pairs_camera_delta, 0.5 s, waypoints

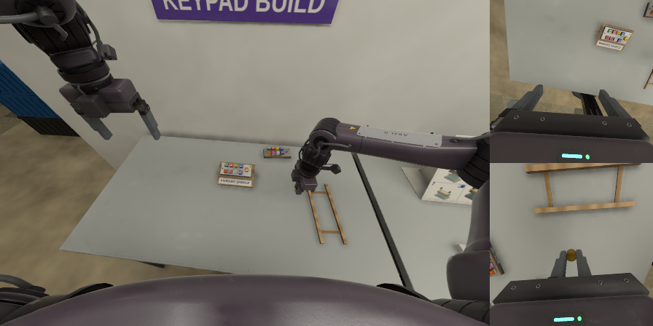R 215 104 656, 0 63 78, 0 78 -63, 18. L -275 -71 394, 0 62 78, 100 0 0, 110. Base. Head 0 51. Camera 696, 0 -62 -78

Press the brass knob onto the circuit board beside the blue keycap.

R: position x=+35 y=-122 z=+97 rotation rx=+0.5 ry=+0.3 rz=+0.4 grip=-18 | L: position x=-1 y=+0 z=+0 | base forward=+0 left=+0 turn_left=+0.0
